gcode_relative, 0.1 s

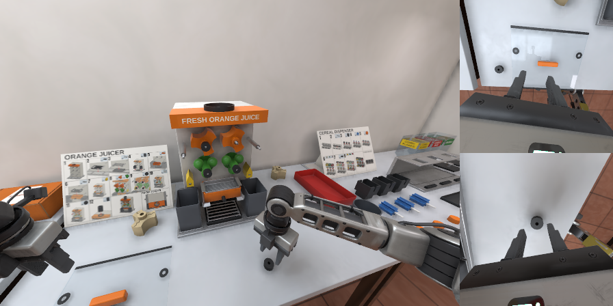R 415 -160 66, 1 0 -100, -79 -62 0, 44. L 353 341 193, 15 0 -99, 0 -100 0, 42. Base. Camera 132 -9 542, 90 -8 -42, -9 -100 0

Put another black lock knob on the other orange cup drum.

T1 G91 G1 X-0.3 Y0.2 Z-1.6
